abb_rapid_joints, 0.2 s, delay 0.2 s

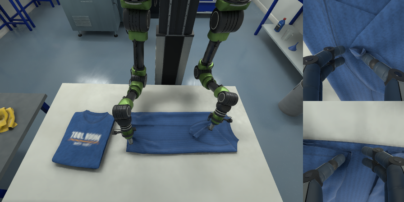R joints 9 5 110 14 -87 159, 503 -264 828, -17 0 -99, -95 -26 16, 30, tips 0 -24 146, 12 23 147, -12 23 147. L joints 8 -10 126 16 -89 157, 403 238 830, -17 0 -99, 93 -34 -16, 31, tips 0 25 145, 12 -23 147, -12 -23 147. Torso joints 581. Base. Camera 844 -125 1677, -58 -2 -81, -3 100 0
T_ROB_R: MoveAbsJ [9.0,4.8,109.6,14.2,-86.9,159.4], vmax, fine, tool0;
T_ROB_R: g_MoveTo 30.5;
T_ROB_R: Set_thumb [0.0,-24.5,145.6];
T_ROB_R: Set_index [11.5,23.2,146.7];
T_ROB_R: Set_middle [-11.5,23.0,146.8];
T_ROB_L: MoveAbsJ [8.0,-10.1,125.9,16.2,-89.0,157.2], vmax, fine, tool0;
T_ROB_L: g_MoveTo 30.5;
T_ROB_L: Set_thumb [0.0,24.6,145.4];
T_ROB_L: Set_index [11.5,-23.1,146.5];
T_ROB_L: Set_middle [-11.5,-23.0,146.6];
Set_torso [581.0];
Set_base [0.0,0.0,0.0];

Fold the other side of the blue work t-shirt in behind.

T_ROB_R: MoveAbsJ [9.5,1.4,113.5,14.4,-87.5,159.1], vmax, fine, tool0;
T_ROB_R: g_MoveTo 30.7;
T_ROB_R: Set_thumb [0.0,-25.1,145.7];
T_ROB_R: Set_index [11.5,23.8,146.7];
T_ROB_R: Set_middle [-11.5,23.2,146.9];
T_ROB_L: MoveAbsJ [8.7,-13.7,129.0,16.5,-88.7,156.4], vmax, fine, tool0;
T_ROB_L: g_MoveTo 29.6;
T_ROB_L: Set_thumb [0.0,24.3,145.3];
T_ROB_L: Set_index [11.5,-23.6,146.7];
T_ROB_L: Set_middle [-11.5,-22.8,146.6];
Set_base [-0.2,0.0,0.0];
